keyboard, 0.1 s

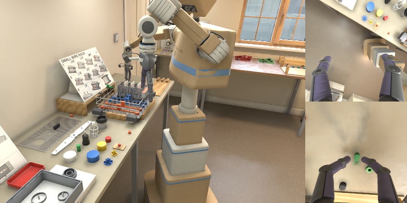R -192 678 1835, 0 100 0, 25 0 97, 27, tips 0 -22 146, 0 21 146. L -13 327 782, 0 100 0, -22 0 98, 126, tips 0 75 146, 0 -74 147. Base. Camera 725, 1 43 90, 100 -3 0

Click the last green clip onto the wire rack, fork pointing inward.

R> d1 e1 x1
